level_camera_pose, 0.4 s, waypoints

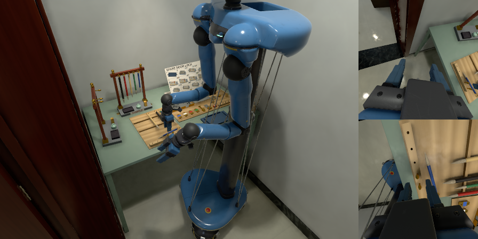R -87 938 1124, -2 100 0, -49 -1 87, 36. L -100 788 736, -66 75 9, 0 -11 99, 62. Base. Camera 1851, -1 61 79, 100 1 0
R478735531498600500451499587036 L475697434434575509500489599062 B500500500

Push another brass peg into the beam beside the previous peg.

R478749530500600500451500587036 L475697434434575509500489599061
